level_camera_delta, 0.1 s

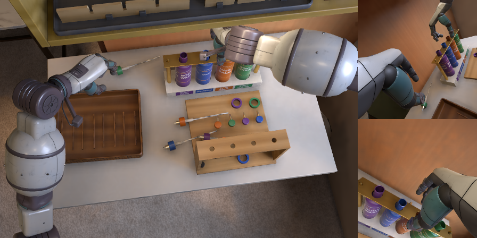R 121 954 581, 0 100 6, -12 -6 99, 61, tips 21 11 155, 27 107 157, 6 79 145. L -215 925 455, 18 95 26, -54 32 -78, 20, tips 22 -30 153, 22 -86 154, 9 -54 93. Base. Camera 1195, 0 94 34, 100 0 0

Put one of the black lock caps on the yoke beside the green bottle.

R500500500500500500521t500475497i494522496m502476450 L500500500500500500501t500500501i500500500m500500500 B500500500
